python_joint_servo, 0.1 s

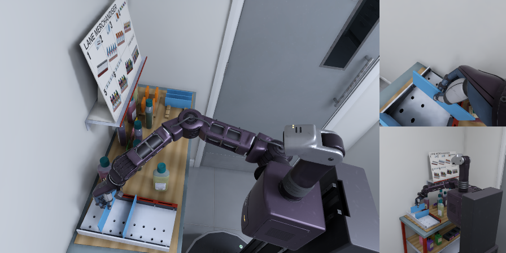R joints 94 12 -106 73 82 -48 62, 592 82 109, -19 24 -95, 97 21 -14, 0, tips 15 28 106, 18 38 100, 4 38 97, -10 55 102, -23 57 91. Torso joints 683. Base. Camera 303 380 954, 9 -68 -73, -96 -25 12
arm.servo_j([1.637, 0.201, -1.853, 1.266, 1.424, -0.830, 1.081])
arm.gripper.move(0.000)
arm.move_thumb(0.015, 0.028, 0.106)
arm.move_index(0.018, 0.038, 0.100)
arm.move_middle(0.004, 0.038, 0.097)
arm.move_ring(-0.010, 0.055, 0.102)
arm.move_little(-0.023, 0.057, 0.091)
torso.move(0.683)
base.move(0.000, 0.000, 0.000)

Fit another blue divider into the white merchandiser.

arm.servo_j([1.633, 0.204, -1.852, 1.266, 1.422, -0.824, 1.076])
arm.move_thumb(0.016, 0.052, 0.097)
arm.move_index(0.015, 0.026, 0.092)
arm.move_middle(0.004, 0.029, 0.090)
arm.move_little(-0.024, 0.057, 0.092)
